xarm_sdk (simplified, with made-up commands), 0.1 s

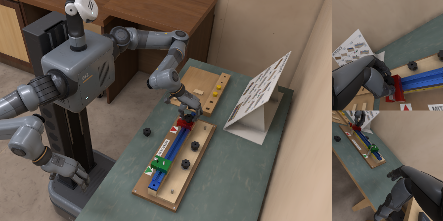R 339 -421 182, 0 0 -100, 91 42 0, 96, tips 17 -13 122, 29 106 123, 6 107 125, -18 107 121. L 522 127 115, 0 0 -100, -90 -43 0, 30, tips 17 -23 124, 25 -68 125, 6 -70 125, -13 -40 67. Camera 907 -858 1179, -32 64 -70, 86 50 6
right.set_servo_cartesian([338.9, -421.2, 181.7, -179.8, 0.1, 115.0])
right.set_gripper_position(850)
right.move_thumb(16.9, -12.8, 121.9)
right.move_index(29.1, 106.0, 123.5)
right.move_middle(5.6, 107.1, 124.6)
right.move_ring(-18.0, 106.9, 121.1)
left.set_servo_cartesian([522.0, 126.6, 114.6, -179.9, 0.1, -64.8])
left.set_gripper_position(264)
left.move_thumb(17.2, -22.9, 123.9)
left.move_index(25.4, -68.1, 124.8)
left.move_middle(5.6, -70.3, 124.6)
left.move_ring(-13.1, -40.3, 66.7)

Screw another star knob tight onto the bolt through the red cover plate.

right.set_servo_cartesian([338.6, -420.8, 182.0, -179.8, 0.2, 115.1])
right.move_thumb(16.8, -12.7, 121.9)
right.move_index(29.1, 105.9, 123.5)
right.move_middle(5.6, 107.0, 124.6)
right.move_ring(-18.0, 106.8, 121.1)
left.set_servo_cartesian([521.3, 127.1, 114.6, -179.9, 0.1, -81.3])
left.set_gripper_position(123)
left.move_thumb(17.2, -33.9, 121.9)
left.move_index(25.4, -64.1, 123.9)
left.move_middle(5.6, -66.3, 123.6)
left.move_ring(-13.1, -40.3, 63.7)
